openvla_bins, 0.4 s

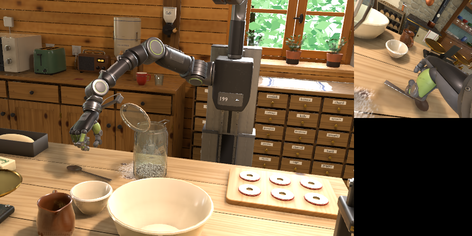R -280 103 1167, 19 97 15, -47 23 -85, 15, tips 19 29 97, 20 72 97, 6 50 71, -12 46 64, -26 44 58. Camera 558, 5 -95 -29

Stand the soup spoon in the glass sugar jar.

125 155 140 129 127 129 47 128 128 128 128 128 128 128 128 128 128 128 128 128 128 128
